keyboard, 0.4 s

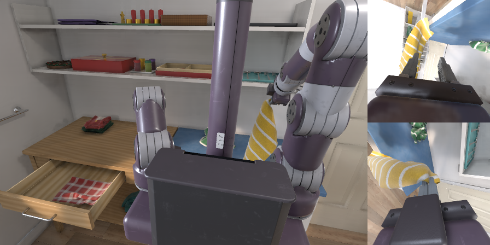R 364 257 769, 17 64 75, 18 -77 62, 5. L 52 600 849, 94 32 8, -8 1 100, 50. Base. Camera 1537, 0 42 91, 100 -1 0

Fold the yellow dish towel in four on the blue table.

R> a2 r3 s10 x2 L> a2 r3 s7 B -50 1 0.0
